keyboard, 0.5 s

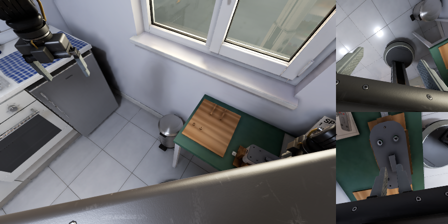R 498 600 158, 0 100 0, -55 0 -84, 19. L -334 317 358, 0 100 0, 98 0 18, 110. Base. Camera 799, 0 84 55, 100 0 0

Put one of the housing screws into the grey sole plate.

B -15 0 -2.3
